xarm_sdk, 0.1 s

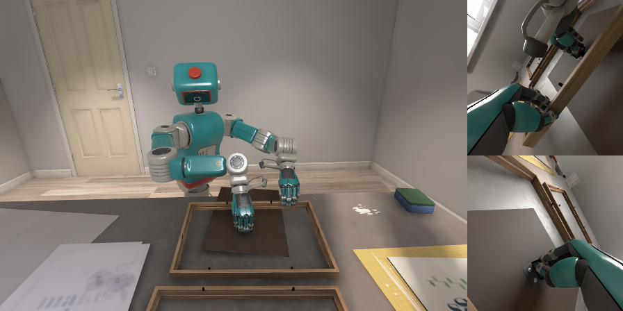R 487 -182 17, 0 0 -100, 80 -60 0, 0, tips 12 31 80, 13 31 82, 3 28 80, -8 29 79, -18 30 72. L 510 -58 49, 11 -13 -99, -64 75 -17, 4, tips 10 -25 82, 13 -38 82, 3 -39 82, -9 -37 81, -18 -37 72. Camera 827 -549 385, -68 66 -32, 70 71 -3
right.set_servo_cartesian([486.7, -182.1, 17.4, -180.0, 0.0, 53.4])
right.set_gripper_position(0)
right.move_thumb(12.1, 30.7, 79.5)
right.move_index(13.5, 31.1, 82.0)
right.move_middle(3.0, 27.9, 79.8)
right.move_ring(-7.6, 28.7, 79.4)
right.move_little(-17.5, 30.2, 72.5)
left.set_servo_cartesian([510.4, -57.7, 49.5, -170.3, 0.2, -139.4])
left.set_gripper_position(52)
left.move_thumb(10.1, -24.8, 82.3)
left.move_index(13.4, -38.2, 82.1)
left.move_middle(2.8, -38.9, 82.5)
left.move_ring(-8.8, -37.0, 80.5)
left.move_little(-18.1, -37.0, 71.5)

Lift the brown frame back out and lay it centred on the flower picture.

right.set_servo_cartesian([502.8, -193.3, 32.5, -179.9, 0.0, 55.9])
right.set_gripper_position(3)
right.move_thumb(9.2, 53.6, 63.6)
right.move_index(11.5, 11.2, 68.0)
right.move_middle(3.5, 24.1, 76.9)
right.move_ring(-5.7, 18.9, 72.5)
right.move_little(-17.4, 30.1, 72.5)
left.set_servo_cartesian([511.2, -57.6, 57.6, -173.6, 0.2, -138.4])
left.set_gripper_position(0)
left.move_thumb(9.4, -40.0, 76.3)
left.move_index(13.2, -32.4, 80.0)
left.move_middle(3.1, -34.3, 80.5)
left.move_ring(-7.9, -31.5, 77.8)
left.move_little(-17.4, -36.4, 72.3)
